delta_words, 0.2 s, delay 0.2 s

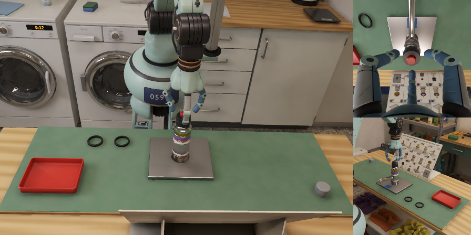R 52 558 741, -1 100 0, 88 1 -48, 60, tips 0 -38 146, 33 19 147, -33 19 147. Base. Camera 764, 3 62 79, 100 -5 0

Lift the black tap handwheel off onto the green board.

R right 1 down 28 close 1t500500500i500500499m500500499 B500500500
